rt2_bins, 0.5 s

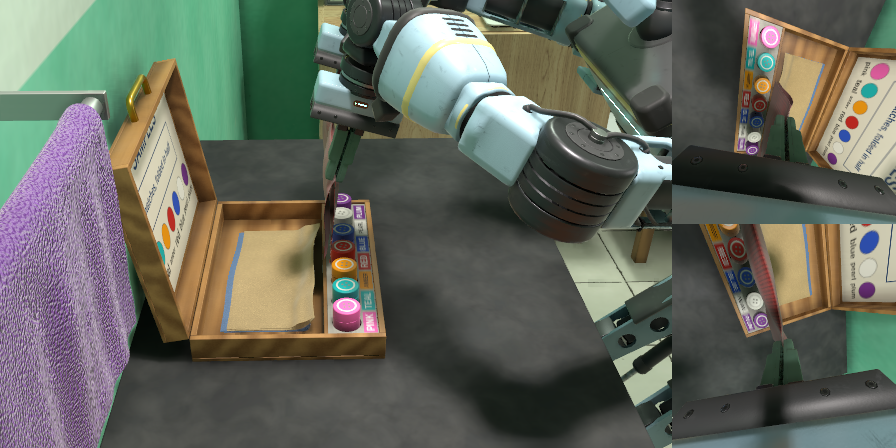R 598 -46 209, 29 -1 -96, 96 -1 29, 2. L 601 137 206, 28 0 -96, 96 1 28, 2. Base. Camera 623 1040 680, -2 -85 -53, -100 2 0

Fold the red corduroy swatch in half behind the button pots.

0 169 154 126 128 108 128 253 169 155 126 127 108 129 255 128 128 128
